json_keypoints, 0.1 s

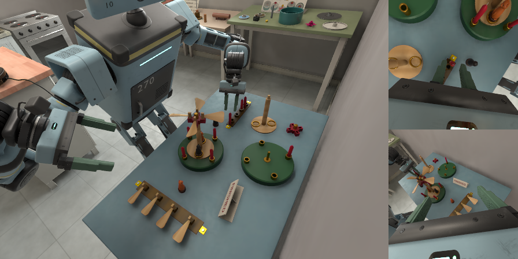R 380 -383 380, 51 62 -59, 77 -64 -1, 110. L 388 168 104, 12 -37 -92, -95 -32 0, 32. Base. Camera 740 -487 700, -48 53 -70, 80 59 -10
{"right": {"points": [318.8, -457.7, 451.5, 330.1, -341.3, 381.2, 430.0, -424.4, 379.7]}, "left": {"points": [372.9, 211.9, 214.1, 363.2, 159.5, 103.5, 412.4, 175.9, 103.6]}, "base": [0.0, 0.0, 0.000]}

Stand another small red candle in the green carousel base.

{"right": {"points": [318.9, -457.6, 451.3, 330.2, -341.2, 381.0, 430.1, -424.4, 379.5]}, "left": {"points": [375.3, 209.7, 191.1, 364.3, 156.9, 80.8, 413.4, 173.3, 80.2]}}
